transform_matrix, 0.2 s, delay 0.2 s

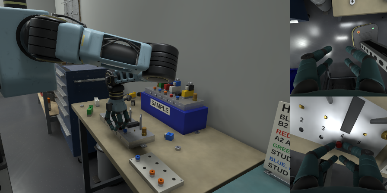R 349 -92 899, 1 0 -100, 21 -98 0, 17, tips 19 -15 130, 19 18 130, -19 7 128, -19 -10 129. L 246 450 1030, 0 0 -100, -25 -97 0, 32, tips 19 24 131, 19 -24 131, -19 -24 131, -19 24 131. Base. Camera -93 -752 1288, 64 71 -30, 74 -67 2
right matrix: 0.977 0.211 0.012 0.349 0.211 -0.978 -0.001 -0.092 0.012 0.003 -1.000 0.899; gripper: 0.017; thumb: 0.019 -0.015 0.130; index: 0.019 0.018 0.130; middle: -0.019 0.007 0.128; ring: -0.019 -0.010 0.129
left matrix: 0.968 -0.252 0.000 0.246 -0.252 -0.968 0.000 0.450 0.000 0.000 -1.000 1.030; gripper: 0.032; thumb: 0.019 0.024 0.131; index: 0.019 -0.024 0.131; middle: -0.019 -0.024 0.131; ring: -0.019 0.024 0.131
base: 0.000 0.000 0.000

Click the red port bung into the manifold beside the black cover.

right matrix: 0.977 0.211 0.011 0.348 0.211 -0.978 0.000 -0.092 0.010 0.003 -1.000 0.912; gripper: 0.005; thumb: 0.019 -0.010 0.132; index: 0.019 0.010 0.131; middle: -0.019 0.004 0.131; ring: -0.019 -0.007 0.132
left index: 0.019 -0.023 0.131
